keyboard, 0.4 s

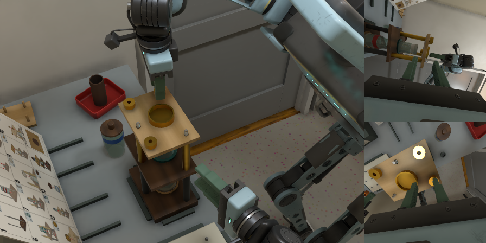R -60 743 746, 0 100 -1, -26 1 97, 36. L 32 794 544, -64 0 77, 1 -100 1, 36. Camera 1066, -1 75 66, 100 1 0

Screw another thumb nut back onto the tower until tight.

R> a4 r3 s55 q49
